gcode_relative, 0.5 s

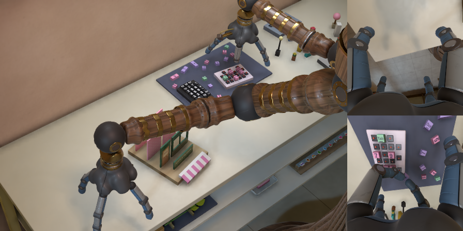R 534 -540 64, 2 0 -100, 15 -99 0, 8, tips 0 -14 163, 125 0 173, 0 14 163, -123 0 174. L 630 358 157, 0 0 -100, 0 -100 0, 195, tips 0 110 179, 110 0 179, 0 -110 179, -110 0 179. Base. Camera 151 1156 1469, 25 -65 -72, -92 -39 3

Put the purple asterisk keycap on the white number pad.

T1 G91 G1 X14.4 Y73.4 Z-5.5 A0.3 B-1.6 C39.0 S0.0
